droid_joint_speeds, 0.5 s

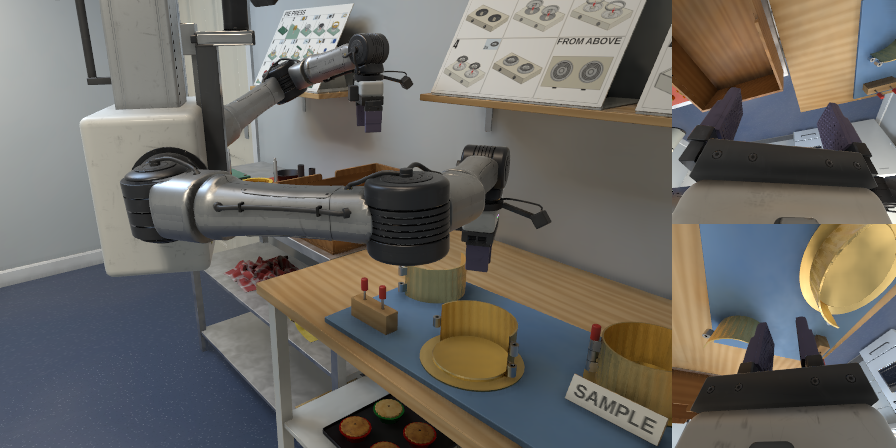R joints 94 37 -94 93 -87 88 -94, 566 -179 148, 1 0 -100, -50 -87 -1, 30. L joints 116 53 -91 109 -68 103 -121, 452 259 333, 0 0 -100, 0 -100 0, 94. Torso joints 380. Base. Camera 192 -1015 531, 13 93 -33, 99 -14 -2

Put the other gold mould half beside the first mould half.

[-0.05, -0.35, -0.01, -0.07, -0.02, -0.05, -0.96, 0.68, 0.00, 0.00, 0.00, 0.00, 0.00, 0.00, 0.00, 0.00, -0.003, 0.000, 0.000, 0.000]
